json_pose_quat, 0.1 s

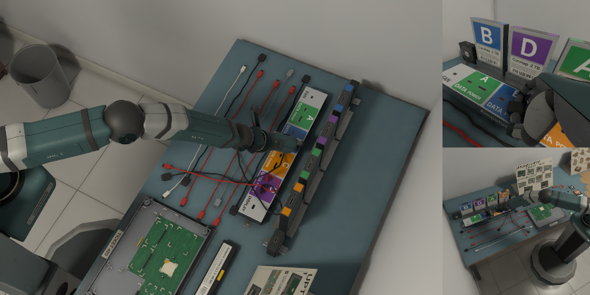R 564 -573 32, 53 8 -85, 2 -100 -8, 8, tips 13 31 106, 20 63 108, 6 45 63. Base. Camera -138 -755 1431, 39 23 -89, 38 -92 -7
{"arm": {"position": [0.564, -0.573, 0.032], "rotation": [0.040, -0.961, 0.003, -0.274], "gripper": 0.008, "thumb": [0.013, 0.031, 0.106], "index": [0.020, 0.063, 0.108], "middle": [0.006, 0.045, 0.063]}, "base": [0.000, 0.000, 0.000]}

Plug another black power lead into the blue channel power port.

{"arm": {"position": [0.564, -0.572, 0.030], "gripper": 0.005, "thumb": [0.013, 0.030, 0.106], "index": [0.020, 0.064, 0.108]}}
